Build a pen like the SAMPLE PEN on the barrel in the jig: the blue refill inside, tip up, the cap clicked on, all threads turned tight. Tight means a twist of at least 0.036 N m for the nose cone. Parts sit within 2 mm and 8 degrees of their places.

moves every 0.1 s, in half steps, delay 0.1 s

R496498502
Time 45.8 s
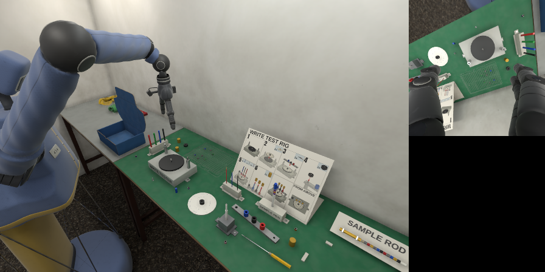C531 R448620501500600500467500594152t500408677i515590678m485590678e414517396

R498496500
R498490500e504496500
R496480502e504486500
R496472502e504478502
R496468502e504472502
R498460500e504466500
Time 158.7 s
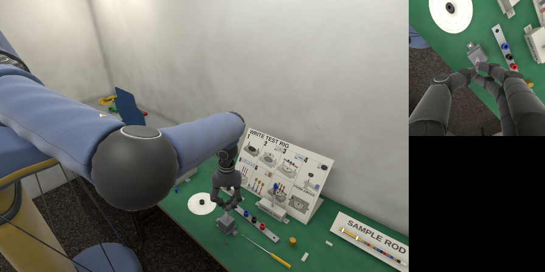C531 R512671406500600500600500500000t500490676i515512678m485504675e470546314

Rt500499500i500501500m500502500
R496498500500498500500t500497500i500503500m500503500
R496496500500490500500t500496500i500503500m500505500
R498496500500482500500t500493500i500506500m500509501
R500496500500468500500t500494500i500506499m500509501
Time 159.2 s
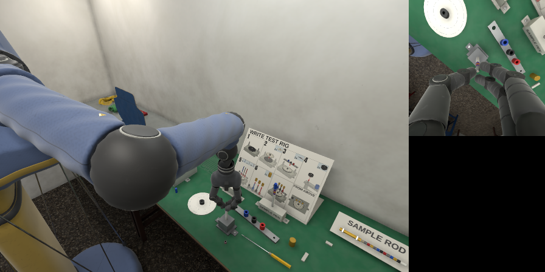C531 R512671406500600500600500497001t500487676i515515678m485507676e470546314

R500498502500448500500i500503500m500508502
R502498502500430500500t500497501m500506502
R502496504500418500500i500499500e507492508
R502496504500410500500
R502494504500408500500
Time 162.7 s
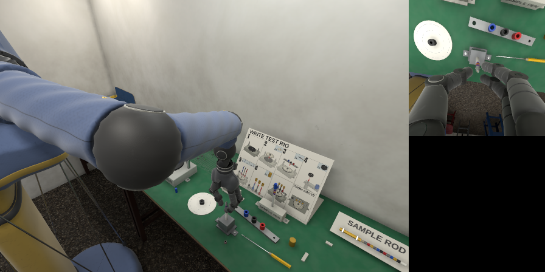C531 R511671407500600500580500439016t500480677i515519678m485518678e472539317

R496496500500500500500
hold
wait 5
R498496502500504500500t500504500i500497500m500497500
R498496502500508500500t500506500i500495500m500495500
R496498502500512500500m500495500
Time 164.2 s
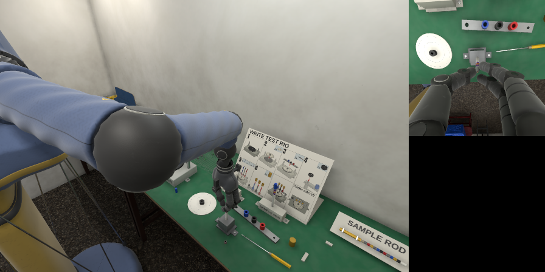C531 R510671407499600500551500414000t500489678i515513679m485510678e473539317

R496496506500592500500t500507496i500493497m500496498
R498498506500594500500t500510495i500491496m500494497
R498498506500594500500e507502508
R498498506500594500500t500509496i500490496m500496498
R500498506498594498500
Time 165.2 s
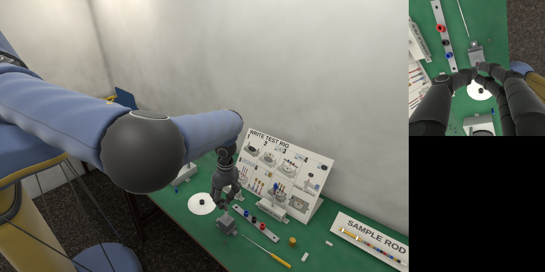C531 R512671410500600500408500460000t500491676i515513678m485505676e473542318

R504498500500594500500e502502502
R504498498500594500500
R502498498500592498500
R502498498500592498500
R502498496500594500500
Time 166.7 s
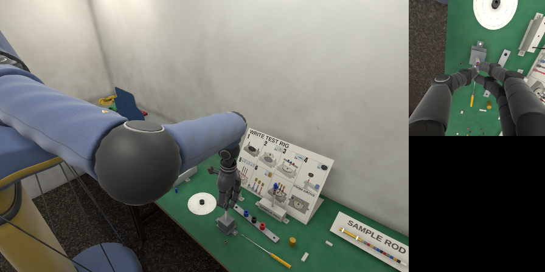C531 R514671407500600500566500576000t500491676i515513678m485505676e471545315

R490498499500594500500e500500500
R492498499498586500500t500507497i500489496
R492496501498570500500
R492498501500548500500t500504499i500494498m500499500
R496498500500522500500t500501500i500499500m500499500
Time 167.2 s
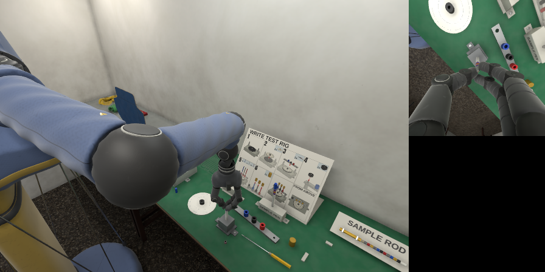C531 R512671406500600500600500504000t500491676i515512678m485505676e471546315

R498498500500504500500t500499500i500502500m500502500
R498498502500496500500t500498499i500503500m500503500
R498496502500490500500t500496500i500504500m500505500
R498496500500482500500t500491500i500507500m500509501
R498496500500468500500t500491500m500509501
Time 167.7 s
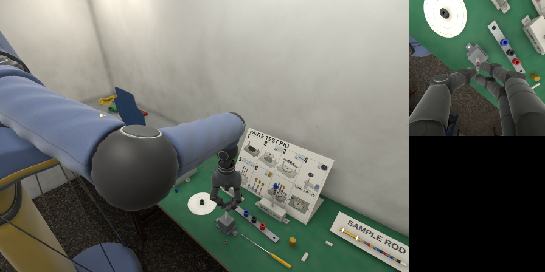C531 R512671406499600500600501499003t500487676i515516678m485508676e471546314

R500496502500448500500t500494500i500502500m500508502
R502496502500428500500i500499500m500505501e504496506
R502496502500414500500m500503501
R502496504500408500500
R502498504500406500500
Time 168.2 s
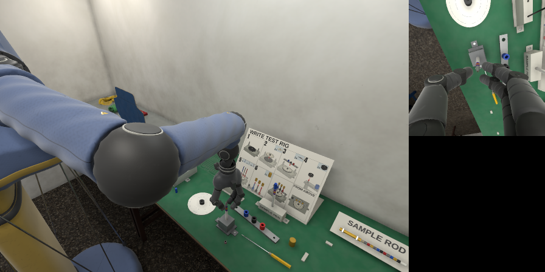C531 R513671406500600500582501558016t500480676i515519678m485517678e471546315

R502498506500406500500m500501500e504496506
R500498506500406500500
R498496506500406500500
R496496506500406500500e504494506
R496496506500404500500
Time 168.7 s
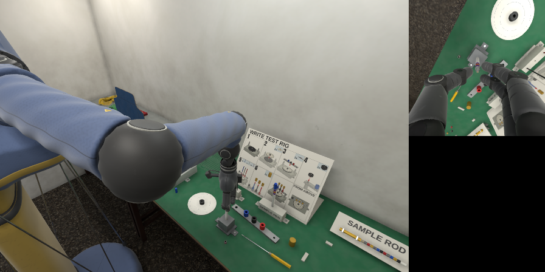C531 R514671408500600500514500599016t500480676i515519678m485518678e472545317

R497496508500404500500
R496496506500406500500
R494496506500406502500e504494506
R492498505500406502500
R492496507502404500500
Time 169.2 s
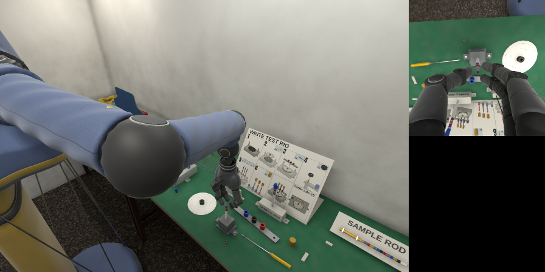C531 R513671409500600500424500565016t500480676i515519678m485518678e474543318

R492496505502406500500e500498500
R492496503500406500500e504492506
R492496501500406500500e502494504
R490496501500404500500e500496500
R490496499500406500500
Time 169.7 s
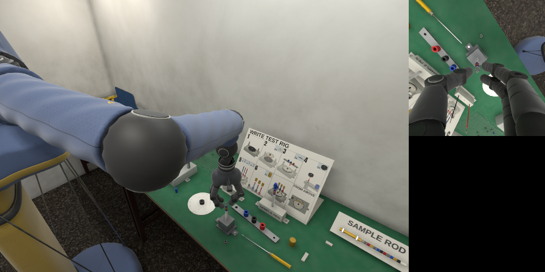C531 R512671410500600500402500480016t500480676i515519678m485518678e474541319

R492498499500406500500
R492498497502406500500
R492496497502404500500e498498496
R494496494500404500500e500494500
R494496494500406500500
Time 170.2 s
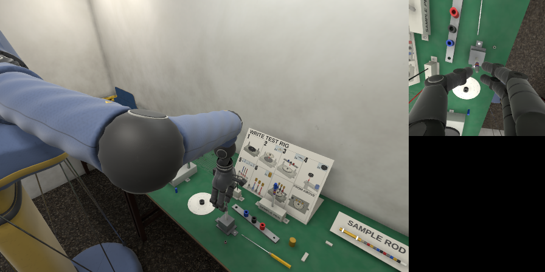C531 R511671409500600500448500415016t500480676i515519678m485518678e473541318

R496496494500406500500
R498496494500408500500e500494498
R498496494500410500500
R498496496500422500500
R498496496500440500500
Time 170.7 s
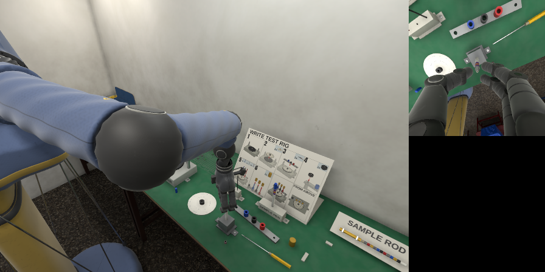C531 R510671408500600500534500406016t500480676i515519678m485518678e473539317

R498498498500466500500
R498498500500488500500
R498496500
hold
hold
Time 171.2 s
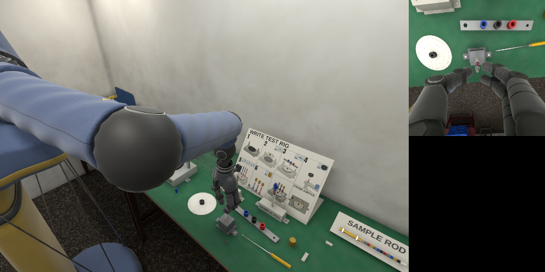C531 R510671407500600500559500420016t500480676i515519678m485518678e472539317

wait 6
R496496500500502500500t500505500i500494500m500496500
R496496502500508500500
R496496502500514500500t500505500i500494500m500496500
R496498502500520500500t500505500i500494499m500496500
R496498502500538500500t500505500i500494499m500496500
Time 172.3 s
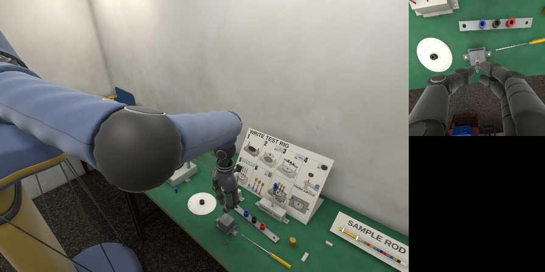C531 R510671407500600500553500415007t500485676i515513678m485515678e472540317

R496496504500558500500t500505500i500498500m500496500e504498504
R496496504500574498500t500499500i500500499m500495500
R496498506500586498500i500500499
R498498506500590500500t500502499i500497499m500501500
R498498506500592500500t500507498i500495499m500499499
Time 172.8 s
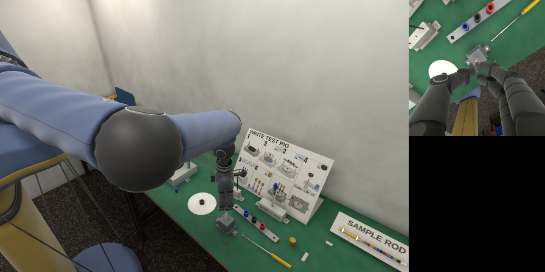C531 R510671408500600500499500400002t500486677i515513678m485509678e473540317

R500496506500592500500t500511496i500493498m500496498e504502506
R500496506500592500500t500511496i500491497m500494498
R502496506498594500500m500495498
R502498504498596500500i500490497
R502498502500596498500i500490496e502502502
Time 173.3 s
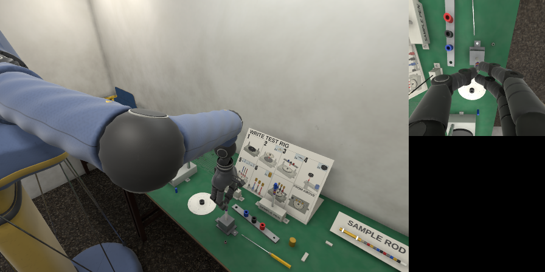C531 R511671410500600500416500445000t500491676i515512678m485505676e474542318

R502498500500594498500
R504496502500596500500
R502498500500596500500
R504498498500596498500e500502500
R502498496500594498500
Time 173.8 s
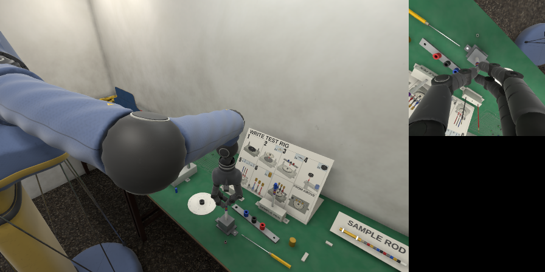C531 R513671410500600500406500533000t500491676i515512678m485505676e473543318

R502498496500596500500
R500498496500596500500
R500498494500594500500
R500496494500594498500e498500496
R498498494498596498500
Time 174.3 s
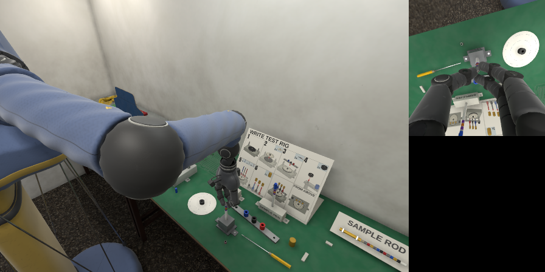C531 R514671408500600500469500595000t500491676i515512678m485505676e473544317

R496498496500596500500
R496498494500596500500
R493498492500596500500
R494498494500594498500e498504498
R492498497498594498500
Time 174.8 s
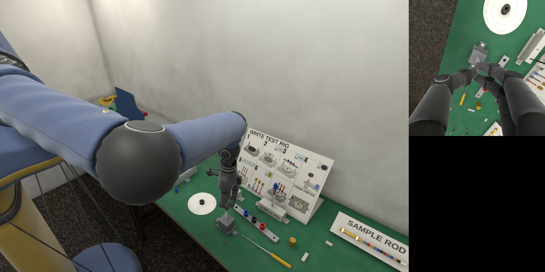C531 R514671407500600500557500582000t500491676i515512678m485505676e471545315

R492498499498594500500
R492498499500594500500
R492498499500588500500e498500496
R492498499500572500500
R494496500500552498500t500504498i500494498m500499500
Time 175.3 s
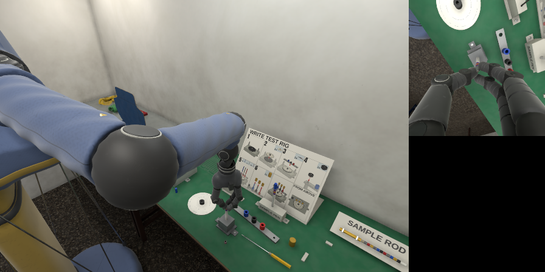C531 R512671406499600500598500518000t500491676i515512678m485505676e471546315

Rt500501500i500499500m500499500
R496498500t500499500i500501500m500501500
R498498500t500498500i500502500m500503500
R498498500500492500500t500496500i500503500m500505500
R498496500500482500500t500493500i500506500m500508501
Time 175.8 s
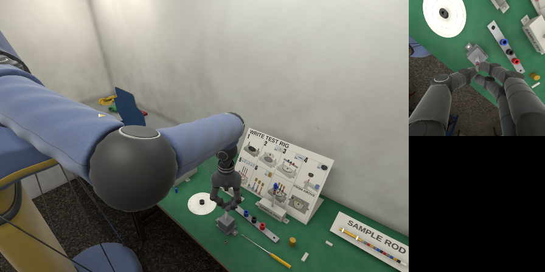C531 R512671406500600500600500496000t500489676i515514679m485506676e470546314

R500496500500470500500t500491500i500507499m500509501
R502496502500450500500t500494500i500504499m500508501
R502496502500432500500i500500499m500506501
R502496502500416500500i500499500e507496510
R502498504500408500500m500502501
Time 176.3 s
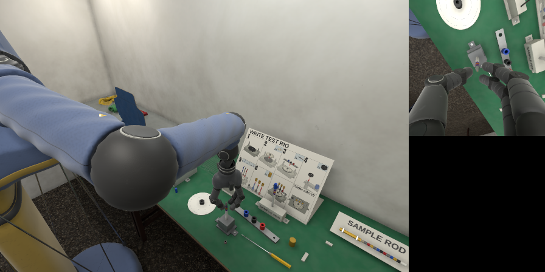C531 R513671406500600500591500541016t500480676i515520678m485517677e471545315

R502496506500406500500
R500496506500406500500
R500496506500406500500e507496510
R500498506500406500500
R499496508500406500500
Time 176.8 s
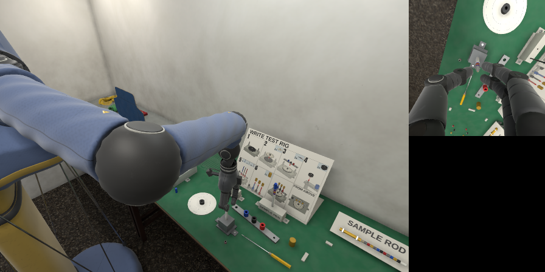C531 R514671407500600500533500594016t500480676i515519678m485518678e472545316

R497496508500406500500e507498510
R497496508500406500500e507494510
R495496508500404500500e504494506
R492498507500404500500e504494506
R492496507500406500500
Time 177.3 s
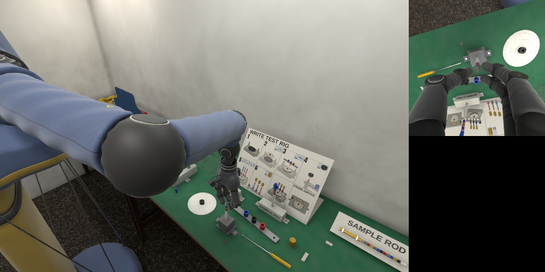C531 R514671409500600500446500584016t500480676i515519678m485518678e473543318

R492496505500406500500
R490496503500406500500
R490496503500406500500
R490496501500406500500e500496500
R490498501500406500500e500494500
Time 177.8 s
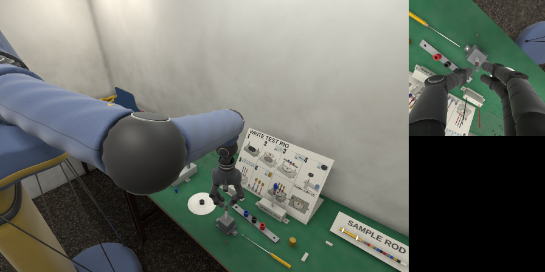C531 R512671410500600500400500500016t500480676i515519678m485518678e474542319

R490498499500406500500e500496500
R490498499500406500500e498496496
R492496497502414502500e498496496
R494496496500430502500e500496500
R496496498500454500500
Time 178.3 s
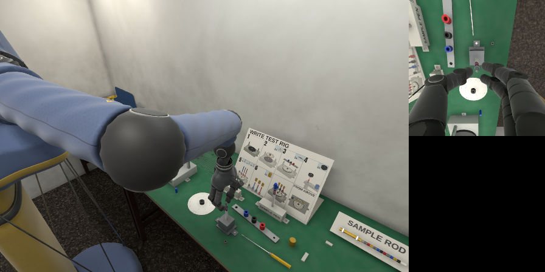C531 R511671410500600500430500429016t500480676i515519678m485518678e473541318

R496496500500480498500
hold
hold
hold
hold
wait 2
